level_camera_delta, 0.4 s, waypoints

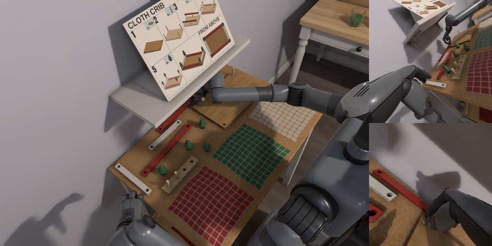R -39 1003 952, -4 100 3, -76 -5 65, 0, tips 17 38 123, 24 51 123, 6 58 124, -14 43 56. L -235 911 359, -3 97 26, 17 26 -95, 96, tips 17 13 122, 29 -106 123, 6 -107 125, -18 -107 121. Base. Camera 1058, -7 77 63, 100 9 0

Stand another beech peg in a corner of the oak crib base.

R500510500500499500500t500509497i500501500m500488494r500500500 L500500500 B500500500
